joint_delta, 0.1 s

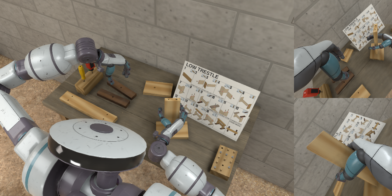R joints 65 31 -73 125 137 78 -13, 663 56 152, 75 66 -1, 66 -75 0, 84, tips 22 7 153, 30 111 155, 6 112 155. L joints 138 80 -90 129 86 -71 32, 590 308 329, 0 0 -100, -94 34 0, 60, tips 21 -18 153, 30 -98 155, 6 -99 155. Torso joints 409. Base. Camera -73 -300 1222, 53 36 -77, 51 -86 -4

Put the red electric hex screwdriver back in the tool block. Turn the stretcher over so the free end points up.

R500500500500501500499490t500505500i500495500m500495500 L500500500500500500500501t500500500i500500500m500500500 B500500500
